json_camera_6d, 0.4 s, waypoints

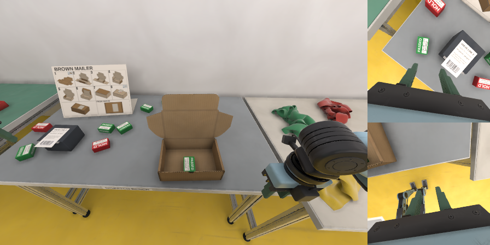R 254 198 360, 0 75 67, 100 0 0, 35. L -675 71 473, -13 54 83, 90 -28 32, 55. Base. Head 0 42. Camera 519, 0 -74 -67
{"right": {"position": [0.254, 0.198, 0.360], "rotation": [-0.004, -0.666, 0.746, 1.000, -0.002, 0.004], "gripper": 0.035}, "left": {"position": [-0.675, 0.071, 0.473], "rotation": [-0.408, -0.792, 0.454, 0.904, -0.279, 0.324], "gripper": 0.055}, "base": [0.000, 0.000, 0.000], "head": [-0.002, 0.731]}

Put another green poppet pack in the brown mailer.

{"right": {"position": [0.254, 0.198, 0.360], "rotation": [-0.004, -0.666, 0.746, 1.000, -0.001, 0.004], "gripper": 0.035}, "left": {"position": [-0.728, 0.087, 0.546], "rotation": [-0.455, -0.802, 0.387, 0.873, -0.317, 0.370], "gripper": 0.055}, "base": [0.000, 0.000, 0.000], "head": [-0.013, 0.729]}
